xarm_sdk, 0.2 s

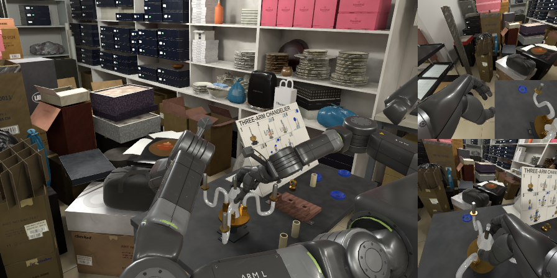R 512 128 143, 22 44 -87, 92 -40 3, 34, tips 15 21 124, 24 71 125, 6 69 125, -10 43 56, -22 42 50. L 476 343 251, 30 -41 -86, -81 -58 0, 24, tips 15 -28 124, 24 -66 125, 6 -66 125, -10 -40 66, -22 -39 60. Base. Camera -192 635 666, 81 -47 -36, -50 -87 1
right.set_servo_cartesian([511.6, 127.7, 143.3, 177.8, -29.1, 67.6])
right.set_gripper_position(301)
right.move_thumb(15.2, 20.8, 124.3)
right.move_index(23.5, 70.6, 125.3)
right.move_middle(5.8, 69.0, 125.1)
right.move_ring(-10.0, 43.2, 55.5)
right.move_little(-22.0, 41.9, 50.5)
left.set_servo_cartesian([475.5, 342.8, 251.1, -179.9, -30.3, -54.4])
left.set_gripper_position(209)
left.move_thumb(14.6, -27.7, 124.3)
left.move_index(23.7, -66.3, 125.1)
left.move_middle(5.9, -66.4, 125.4)
left.move_ring(-10.1, -40.2, 65.9)
left.move_little(-21.7, -38.7, 59.7)
base.move(0.0, 0.0, 0.0)

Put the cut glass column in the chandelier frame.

right.set_servo_cartesian([511.2, 128.2, 142.1, 177.8, -29.1, 67.6])
right.set_gripper_position(174)
right.move_thumb(15.7, 24.3, 123.8)
right.move_index(23.5, 69.1, 125.2)
right.move_middle(5.8, 67.0, 124.6)
right.move_ring(-10.1, 43.4, 55.4)
right.move_little(-21.6, 41.9, 50.4)
left.set_servo_cartesian([475.7, 342.8, 250.9, -179.8, -30.3, -54.4])
left.set_gripper_position(210)
left.move_thumb(14.5, -27.9, 124.3)
left.move_index(23.6, -66.8, 125.0)
left.move_middle(6.0, -66.3, 125.5)
left.move_ring(-10.2, -40.1, 65.8)
left.move_little(-21.4, -38.6, 59.8)
